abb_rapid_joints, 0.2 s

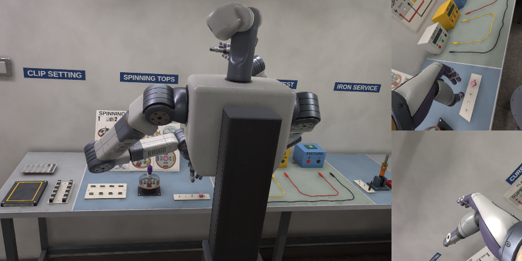R joints 51 16 -27 126 11 -66 119, 570 -31 1430, 50 86 11, 86 -51 8, 96, tips 15 -12 123, 21 106 124, 4 106 125, -13 107 122, -28 104 102. L joints 29 38 -67 125 23 -69 34, 374 45 896, -4 3 -100, -75 66 5, 28, tips 15 -25 124, 24 -69 126, 6 -68 125, -10 -40 66, -21 -39 60. Torso joints 809. Base. Camera -884 260 1594, 92 -14 -35, -13 -99 8
T_ROB_R: MoveAbsJ [50.8,16.3,-27.0,126.3,10.7,-66.3,119.0], vmax, fine, tool0;
T_ROB_R: g_MoveTo 96.0;
T_ROB_R: Set_thumb [14.9,-12.0,123.1];
T_ROB_R: Set_index [21.1,105.6,124.2];
T_ROB_R: Set_middle [3.9,106.3,125.3];
T_ROB_R: Set_ring [-12.5,106.7,121.6];
T_ROB_R: Set_little [-28.1,104.4,102.2];
T_ROB_L: MoveAbsJ [28.7,38.3,-67.5,125.0,23.1,-68.7,33.9], vmax, fine, tool0;
T_ROB_L: g_MoveTo 28.1;
T_ROB_L: Set_thumb [15.1,-25.4,124.3];
T_ROB_L: Set_index [23.9,-68.6,125.7];
T_ROB_L: Set_middle [6.1,-68.3,125.2];
T_ROB_L: Set_ring [-9.9,-40.4,66.1];
T_ROB_L: Set_little [-21.5,-39.1,59.7];
Set_torso [808.7];
Set_base [0.0,0.0,0.0];

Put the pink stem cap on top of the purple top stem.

T_ROB_R: MoveAbsJ [50.8,16.2,-27.0,126.3,10.7,-66.4,119.0], vmax, fine, tool0;
T_ROB_L: MoveAbsJ [19.0,29.4,-67.3,121.5,0.8,-76.5,51.6], vmax, fine, tool0;
T_ROB_L: g_MoveTo 28.0;
T_ROB_L: Set_thumb [15.3,-25.4,124.3];
T_ROB_L: Set_index [23.8,-68.7,125.7];
T_ROB_L: Set_middle [6.2,-68.5,125.2];
T_ROB_L: Set_ring [-9.9,-40.4,65.8];
T_ROB_L: Set_little [-21.3,-39.2,59.7];
Set_base [0.0,0.2,0.0];
